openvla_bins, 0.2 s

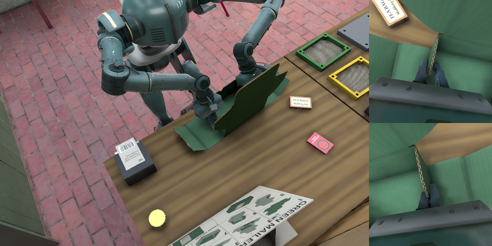R 124 7 1094, 33 76 57, -81 54 -24, 3. L 301 -114 1133, 36 79 50, -81 53 -25, 20. Base. Camera 957, -9 -53 -84

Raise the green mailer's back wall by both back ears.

128 128 128 128 128 128 0 127 126 127 128 128 128 51 128 128 128
